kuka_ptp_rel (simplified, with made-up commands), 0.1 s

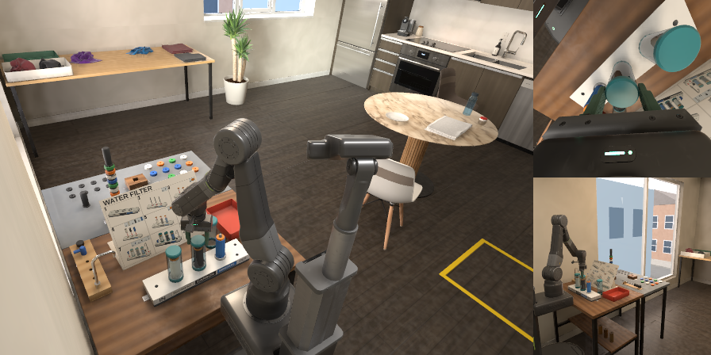R joints -29 25 113 0 42 -117, 387 108 183, 0 0 -100, 56 83 0, 57. Torso joints 479. Base. Camera -510 480 1141, 66 -50 -56, -55 -83 8

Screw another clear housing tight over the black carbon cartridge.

PTP_REL {A1 0.01, A2 0.00, A3 0.00, A4 0.04, A5 -0.01, A6 5.06}
GRIP(46.6)
